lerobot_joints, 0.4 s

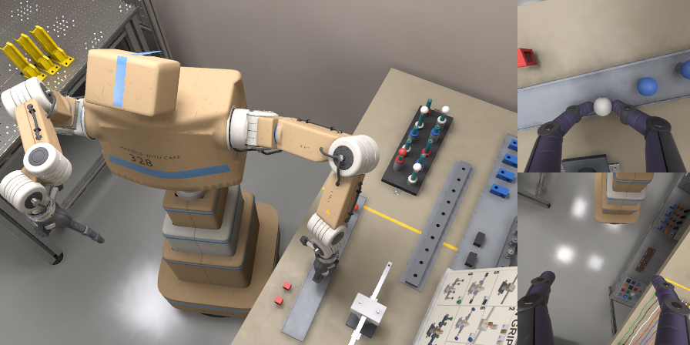R joints 157 -11 -146 67 -65 85 60, 388 -131 1257, 0 0 -100, 0 100 0, 126, tips 0 -74 146, 0 74 147. L joints -37 125 -3 117 -38 6 103, 279 478 884, 0 -1 -100, -87 49 0, 22, tips 0 18 146, 0 -20 147. Torso joints 517. Base. Camera 778 477 2365, -48 -14 -87, -14 99 -8
{"right_j1.pos": 157.3, "right_j2.pos": -10.5, "right_j3.pos": -146.0, "right_j4.pos": 66.9, "right_j5.pos": -65.2, "right_j6.pos": 84.5, "right_j7.pos": 60.1, "right_grip.pos": 100, "right_thumb_x.pos": 0.0, "right_thumb_y.pos": -74.4, "right_thumb_z.pos": 146.1, "right_index_x.pos": 0.0, "right_index_y.pos": 73.7, "right_index_z.pos": 146.7, "left_j1.pos": -37.5, "left_j2.pos": 125.2, "left_j3.pos": -2.5, "left_j4.pos": 116.8, "left_j5.pos": -37.7, "left_j6.pos": 6.4, "left_j7.pos": 102.6, "left_grip.pos": 17, "left_thumb_x.pos": 0.0, "left_thumb_y.pos": 18.1, "left_thumb_z.pos": 146.4, "left_index_x.pos": 0.0, "left_index_y.pos": -20.5, "left_index_z.pos": 146.6, "t1.pos": 516.7, "forward.pos": 0.0, "left.pos": 0.0, "turn_left.pos": 0.0}

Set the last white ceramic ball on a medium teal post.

{"right_j1.pos": 157.4, "right_j2.pos": -10.5, "right_j3.pos": -145.8, "right_j4.pos": 67.0, "right_j5.pos": -65.3, "right_j6.pos": 84.5, "right_j7.pos": 60.1, "right_grip.pos": 100, "right_thumb_x.pos": 0.0, "right_thumb_y.pos": -74.4, "right_thumb_z.pos": 146.1, "right_index_x.pos": 0.0, "right_index_y.pos": 73.6, "right_index_z.pos": 146.8, "left_j1.pos": -26.2, "left_j2.pos": 124.0, "left_j3.pos": -9.7, "left_j4.pos": 120.7, "left_j5.pos": -40.8, "left_j6.pos": 7.5, "left_j7.pos": 99.6, "left_grip.pos": 2, "left_thumb_x.pos": 0.0, "left_thumb_y.pos": -2.8, "left_thumb_z.pos": 136.0, "left_index_x.pos": 0.0, "left_index_y.pos": 11.2, "left_index_z.pos": 131.3, "t1.pos": 516.7, "forward.pos": 0.0, "left.pos": 0.0, "turn_left.pos": 0.0}
